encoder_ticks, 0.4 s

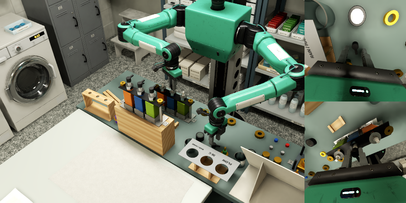R joints 95 15 -86 97 -84 93 100, 532 33 175, 0 1 -100, -30 -95 -1, 20. L joints 94 53 -104 92 -89 79 -61, 626 349 48, 0 0 -100, -98 18 0, 38. Torso joints 619. Base. Camera 1535 810 1162, -56 -52 -65, -64 77 -7
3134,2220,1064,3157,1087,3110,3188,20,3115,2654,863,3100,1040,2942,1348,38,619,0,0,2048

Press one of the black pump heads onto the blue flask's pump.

3134,2220,1064,3158,1087,3110,3189,32,3093,2647,859,3092,1028,2921,1355,38,619,0,0,2048
